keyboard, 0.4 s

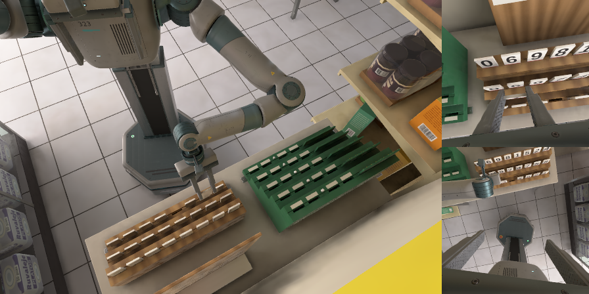R -252 507 477, 0 100 0, -99 0 -14, 128. L -37 970 285, 20 90 -38, -88 0 -48, 43. Base. Camera 1150, 1 90 43, 100 -1 0

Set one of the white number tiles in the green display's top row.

L> d90 r29 w10 x10
